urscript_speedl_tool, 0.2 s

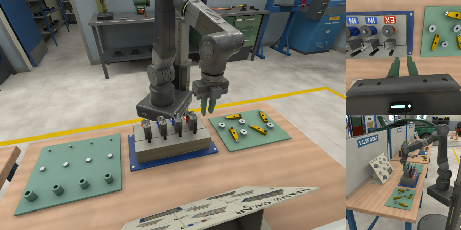R 119 387 500, 0 100 0, 95 0 32, 19. Base. Camera 561, -1 63 78, 100 1 0

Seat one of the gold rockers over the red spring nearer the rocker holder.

speedl(in_tool([-0.013, 0.229, 0.093, 0.01, 0.00, -0.38]), a=5)
rq_move(184)
set_base([0.000, 0.000, 0.00])
